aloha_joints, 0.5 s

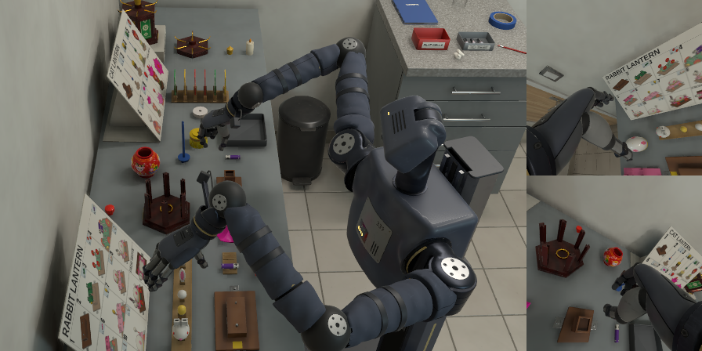R joints 51 121 -61 124 73 -48 54, 350 -548 163, 0 1 -100, 84 -54 0, 19, tips 15 23 124, 15 71 125, 6 43 74, -10 40 66, -21 39 60. L joints 99 13 -65 79 59 -101 57, 610 20 342, 0 0 -100, -100 0 0, 96, tips 15 12 123, 21 -106 124, 4 -106 125, -13 -107 122, -28 -104 102. Torso joints 630. Base. Camera 804 872 1429, -30 -67 -68, -93 35 6
[1.728, 0.228, -1.130, 1.380, 1.036, -1.764, 0.992, 1.00, 0.015, 0.012, 0.123, 0.021, -0.106, 0.124, 0.004, -0.106, 0.125, -0.013, -0.107, 0.122, -0.028, -0.104, 0.102, 0.891, 2.117, -1.073, 2.163, 1.273, -0.845, 0.939, 0.20, 0.015, 0.023, 0.124, 0.015, 0.071, 0.125, 0.006, 0.043, 0.074, -0.010, 0.040, 0.066, -0.021, 0.039, 0.060, 0.630, 0.000, 0.000, 0.000]

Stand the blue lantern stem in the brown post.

[1.726, 0.229, -1.129, 1.386, 1.033, -1.764, 0.995, 1.00, 0.015, 0.012, 0.123, 0.021, -0.106, 0.124, 0.004, -0.106, 0.125, -0.013, -0.107, 0.122, -0.028, -0.104, 0.102, 0.876, 2.036, -1.384, 2.015, 0.927, -0.722, 1.319, 0.20, 0.015, 0.023, 0.124, 0.015, 0.071, 0.125, 0.006, 0.043, 0.074, -0.010, 0.040, 0.066, -0.021, 0.039, 0.060, 0.630, 0.000, 0.000, 0.000]
